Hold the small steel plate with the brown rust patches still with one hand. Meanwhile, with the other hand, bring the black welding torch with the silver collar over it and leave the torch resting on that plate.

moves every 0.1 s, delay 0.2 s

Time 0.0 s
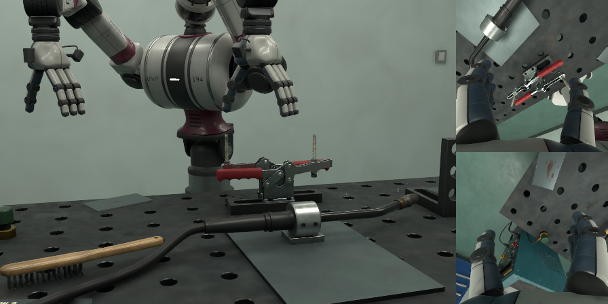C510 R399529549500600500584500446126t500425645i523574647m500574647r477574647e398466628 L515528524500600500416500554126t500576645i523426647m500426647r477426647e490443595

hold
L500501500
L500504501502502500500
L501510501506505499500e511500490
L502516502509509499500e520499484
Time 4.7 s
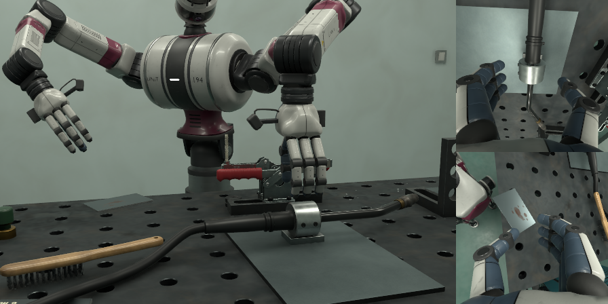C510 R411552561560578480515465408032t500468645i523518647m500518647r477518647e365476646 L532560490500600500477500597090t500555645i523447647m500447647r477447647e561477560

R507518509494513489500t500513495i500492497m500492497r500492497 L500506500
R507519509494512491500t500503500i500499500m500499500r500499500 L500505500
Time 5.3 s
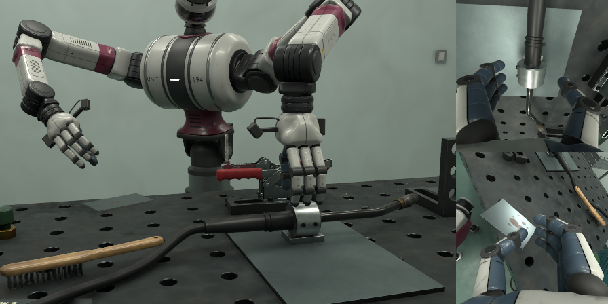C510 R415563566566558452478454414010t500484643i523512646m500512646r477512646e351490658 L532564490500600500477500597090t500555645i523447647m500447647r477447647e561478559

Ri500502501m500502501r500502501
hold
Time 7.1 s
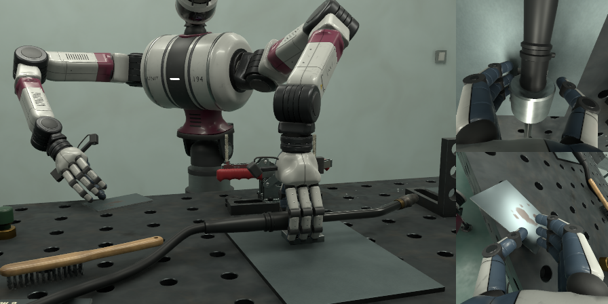C510 R419584566567556451481450416013t500483645i523514647m500515647r477515647e351507654 L532582490500600500477500597074t500553645i523461647m500461647r477461647e559486555

R500503500 Li500505500m500505500r500505500
R500504500 Li500505500m500505500r500505500
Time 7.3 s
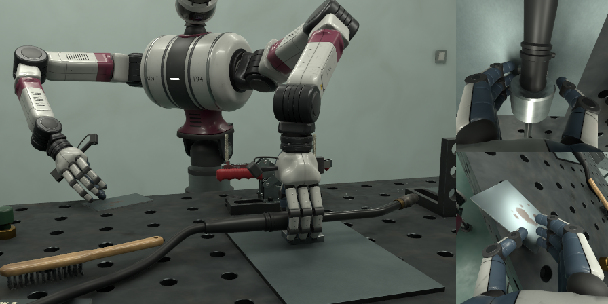C510 R419584566567556451481450416013t500483645i523514647m500515647r477515647e351507654 L532582490500600500477500597072t500553645i523463647m500463647r477463647e559486555

R500504500 Li500506500m500506500r500506500
R499504500 Li500506500m500500499r500500499
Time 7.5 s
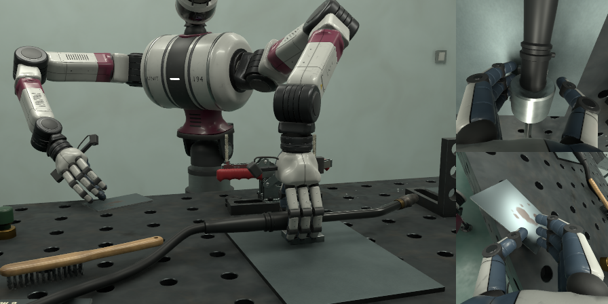C510 R419584566567556451481450416013t500484645i523514647m500515647r477515647e351508654 L532582490500600500477500597069t500553645i523467647m500466647r477466647e559486555

R499504500 Li500506500
Li500506500
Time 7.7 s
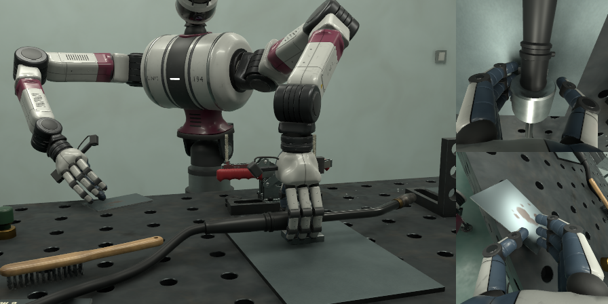C510 R419585566567556451481450416012t500485644i523514647m500515647r477515647e351508654 L532582490499600500477500597067t500553645i523470647m500468647r477468647e559486555

Rt500497502 Li500506500
R499504499t500496502 Li500506499
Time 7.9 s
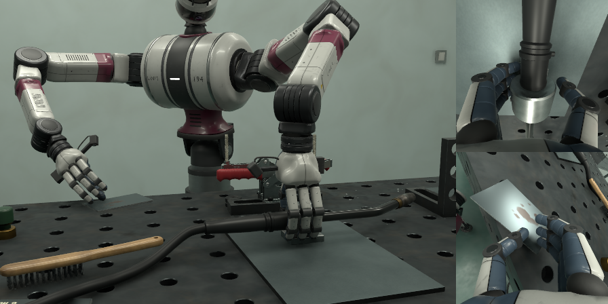C510 R419585566567556451481450416011t500485644i523514647m500515647r477515647e350508654 L532582490499600500477500597068t500553645i523472647m500467647r477467647e559486554

Li500506499
Rt500495502 Li500506500
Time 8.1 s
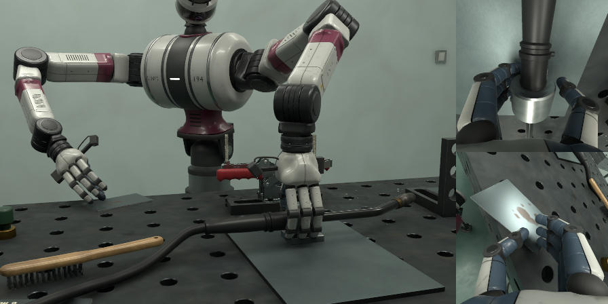C510 R419585566567556451481450416011t500486644i523514647m500515647r477515647e350508654 L532582490499600500477500597069t500553645i523476647m500466646r477466646e559486554

hold
Rt500494502 Li500505500
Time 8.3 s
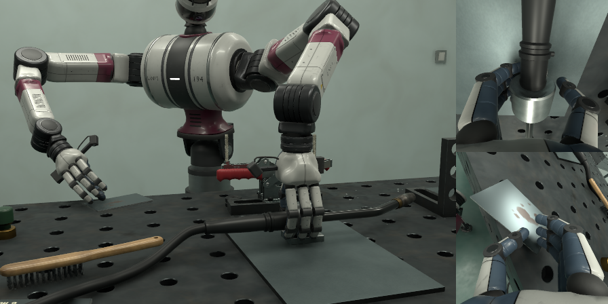C510 R419585566567556451481450416011t500486644i523514647m500515647r477515647e350508654 L532582490499600500477500597069t500553645i523479646m500466646r477466646e559486554

Li500506500
Rt500493503
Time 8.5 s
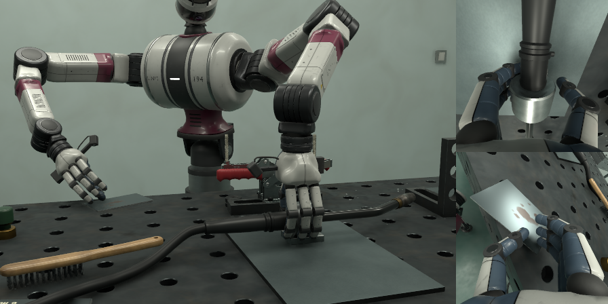C510 R419585566567556451481450416011t500486644i523514647m500515647r477515647e350508654 L532582490499600500477500597069t500553645i523482647m500466646r477466646e559486554

Li500506500
Rt500492503 Lt500496500i500501499
